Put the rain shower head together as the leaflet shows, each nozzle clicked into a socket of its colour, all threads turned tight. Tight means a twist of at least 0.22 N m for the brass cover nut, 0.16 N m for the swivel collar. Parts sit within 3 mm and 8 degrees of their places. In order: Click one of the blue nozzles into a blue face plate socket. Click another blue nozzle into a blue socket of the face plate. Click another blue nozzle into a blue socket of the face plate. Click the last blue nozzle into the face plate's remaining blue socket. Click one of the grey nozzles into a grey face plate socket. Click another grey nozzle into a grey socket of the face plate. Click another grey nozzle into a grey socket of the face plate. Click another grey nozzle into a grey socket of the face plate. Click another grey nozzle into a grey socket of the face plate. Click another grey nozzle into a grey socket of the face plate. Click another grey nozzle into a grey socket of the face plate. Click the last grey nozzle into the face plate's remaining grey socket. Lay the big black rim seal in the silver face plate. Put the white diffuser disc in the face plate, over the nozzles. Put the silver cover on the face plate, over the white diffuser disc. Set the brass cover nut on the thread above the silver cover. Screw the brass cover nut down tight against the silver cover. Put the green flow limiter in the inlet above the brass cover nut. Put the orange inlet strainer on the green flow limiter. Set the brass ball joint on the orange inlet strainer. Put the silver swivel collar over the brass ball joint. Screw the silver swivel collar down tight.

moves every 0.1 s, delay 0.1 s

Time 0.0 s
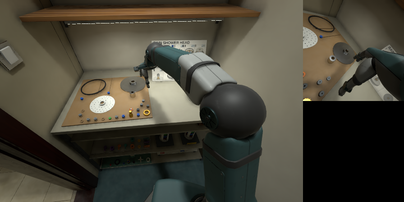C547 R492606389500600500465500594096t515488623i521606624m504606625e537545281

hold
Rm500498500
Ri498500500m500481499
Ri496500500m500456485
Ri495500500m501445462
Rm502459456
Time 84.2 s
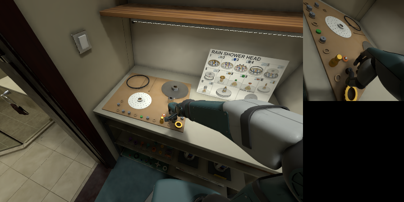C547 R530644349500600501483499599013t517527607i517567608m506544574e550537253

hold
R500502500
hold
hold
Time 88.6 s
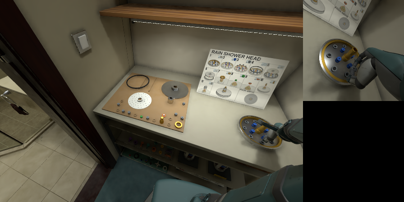C547 R643637315501600501582498557004t518533607i518559608m506544564e559537251

R531505497500504499500
R517509498
hold
R502502499
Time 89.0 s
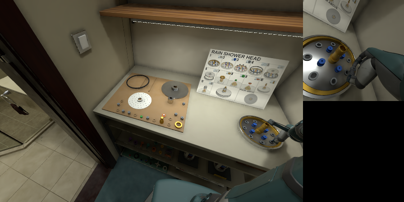C547 R655640314502600501585498553004t518533607i518559608m506544564e569539256

hold
hold
hold
hold
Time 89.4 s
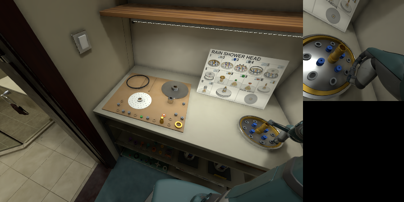C547 R655640314502600501585498553004t518533607i518559608m506544564e569539256

hold
hold
hold
R500506500
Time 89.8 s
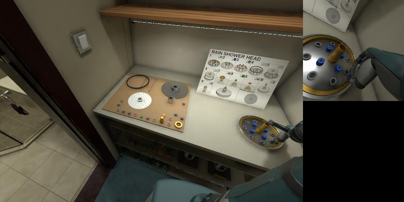C547 R655640314502600501585498553004t518533607i518559608m506544564e569539256

R500511500
R500512500
R500510500
R500507500
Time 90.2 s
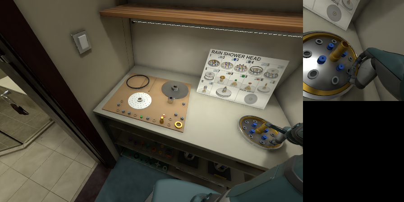C547 R655644314502600501585498553004t518533607i518559608m506544564e571539257

hold
hold
hold
Rt500501499i501498499
